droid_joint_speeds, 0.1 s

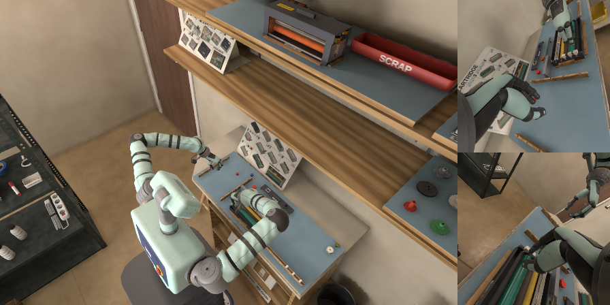R joints 111 30 -113 97 127 -20 -19, 424 77 89, 1 -1 -100, 3 100 -1, 9, tips 13 24 105, 13 55 106, 5 37 62. L joints 65 94 -67 114 115 -45 -2, 466 302 150, 0 -1 -100, -71 71 -1, 18, tips 13 -24 105, 18 -55 105, 3 -54 105. Torso joints 248. Base. Camera -92 -564 1418, 40 53 -74, 78 -63 -3

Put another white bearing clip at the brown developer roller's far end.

[-0.07, 0.70, -0.11, 0.51, 0.01, -0.01, -0.39, 0.89, 0.000, 0.000, 0.000, 0.000, 0.000, 0.000, 0.000, 0.000, 0.000, 0.00, 0.02, 0.01, 0.00, 0.03, 0.00, -0.02, 0.78, 0.000, 0.000, 0.000, 0.000, 0.000, 0.000, 0.000, 0.000, 0.000, -0.006, 0.000, 0.000, 0.00]
